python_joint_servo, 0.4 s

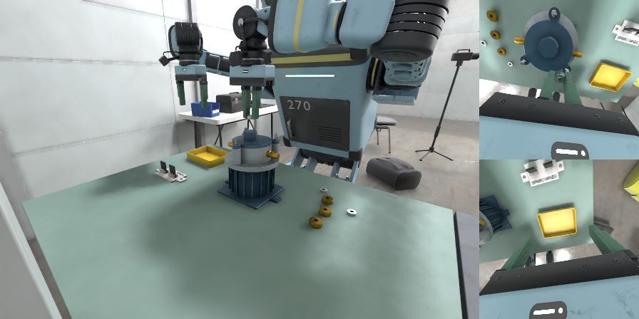R joints 142 62 -97 118 -74 97 -124, 429 -296 222, 0 0 -100, 0 -100 0, 110. L joints 130 9 -85 94 102 -95 86, 442 -30 213, 0 -1 -100, 0 -100 1, 19. Torso joints 384. Base. Camera 915 335 311, -71 -61 -36, -65 76 -1
right.servo_j([2.479, 1.087, -1.691, 2.063, -1.289, 1.693, -2.160])
right.gripper.move(0.110)
left.servo_j([2.271, 0.156, -1.485, 1.647, 1.779, -1.662, 1.508])
left.gripper.move(0.019)
torso.move(0.384)
base.move(0.000, 0.000, 0.000)

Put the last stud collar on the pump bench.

right.servo_j([2.482, 1.087, -1.689, 2.062, -1.287, 1.697, -2.160])
left.servo_j([2.267, 0.416, -1.476, 1.812, 1.791, -1.689, 1.418])
left.gripper.move(0.013)
torso.move(0.383)
